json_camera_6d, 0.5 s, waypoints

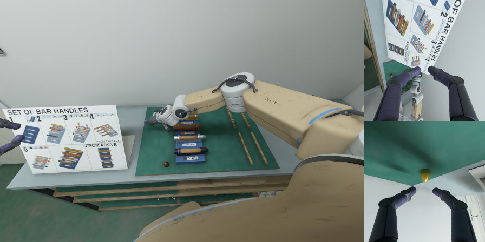R -168 -16 737, -52 2 86, -73 51 -45, 34, tips 0 -26 146, 0 25 147. L -436 30 345, 22 -9 97, -33 -94 -2, 14, tips 0 15 146, 0 -15 146. Base. Head -26 49. Camera 1412, 0 -66 -75
{"right": {"position": [-0.168, -0.016, 0.737], "rotation": [0.450, 0.857, 0.250, -0.729, 0.515, -0.451], "gripper": 0.034, "thumb": [0.000, -0.026, 0.146], "index": [0.000, 0.025, 0.147]}, "left": {"position": [-0.436, 0.030, 0.345], "rotation": [-0.917, 0.320, 0.237, -0.333, -0.943, -0.017], "gripper": 0.014, "thumb": [0.000, 0.015, 0.146], "index": [0.000, -0.015, 0.146]}, "base": [0.000, 0.000, 0.000], "head": [-0.452, 0.850]}

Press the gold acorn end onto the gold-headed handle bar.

{"right": {"position": [-0.169, -0.011, 0.742], "rotation": [0.450, 0.857, 0.250, -0.729, 0.515, -0.451], "gripper": 0.034, "thumb": [0.000, -0.026, 0.146], "index": [0.000, 0.025, 0.146]}, "left": {"position": [-0.435, 0.029, 0.345], "rotation": [-0.917, 0.320, 0.237, -0.333, -0.943, -0.017], "gripper": 0.014, "thumb": [0.000, 0.015, 0.145], "index": [0.000, -0.015, 0.146]}, "base": [0.000, 0.000, 0.000], "head": [-0.451, 0.850]}
